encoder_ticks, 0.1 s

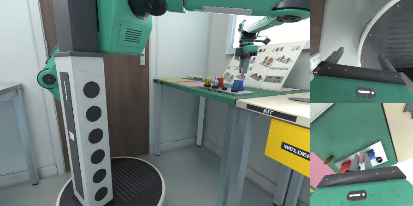R joints 53 73 -56 108 79 -91 75, 513 -453 908, 1 -1 -100, -69 -72 0, 17. L joints -38 9 -10 80 0 -36 1, 83 262 362, 9 0 -100, -21 -98 -2, 110. Torso joints 623. Base. Camera -402 -665 941, 72 65 -24, 67 -74 1
2650,2875,1413,3272,2946,1010,2907,17,1613,2156,1934,2963,2048,1638,2064,110,623,0,0,2048

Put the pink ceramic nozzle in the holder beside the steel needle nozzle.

2625,2909,1416,3368,2958,1021,2974,8,1613,2155,1934,2963,2048,1637,2064,110,623,0,0,2048
